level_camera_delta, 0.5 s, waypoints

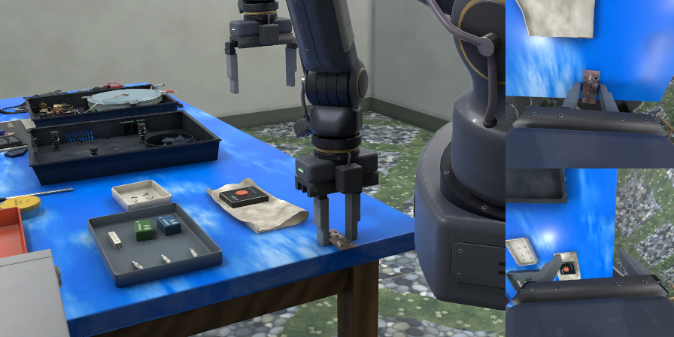R 10 212 1210, 0 100 0, 91 0 42, 110. L 107 377 854, 0 100 -1, 92 0 38, 36. Camera 389, -1 30 95, 100 5 0

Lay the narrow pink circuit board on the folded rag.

R500500500500501499500 L500500500500501500497
